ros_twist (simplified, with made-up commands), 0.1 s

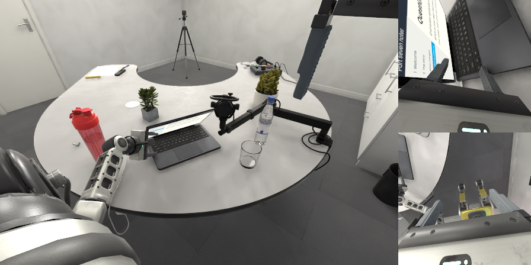R 339 28 483, 0 0 -100, 0 -100 0, 110. L 434 576 58, 80 17 -58, -51 -33 -80, 73. Camera 106 54 570, 61 50 -61, 64 -77 0

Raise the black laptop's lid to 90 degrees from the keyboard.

right_twist: {linear: {x: 0.000, y: 0.000, z: 0.000}, angular: {x: 0.00, y: 0.00, z: 0.00}}
right_gripper: {position: 0.110}
left_twist: {linear: {x: 0.008, y: 0.018, z: -0.013}, angular: {x: -0.21, y: 0.06, z: -0.01}}
left_gripper: {position: 0.088}
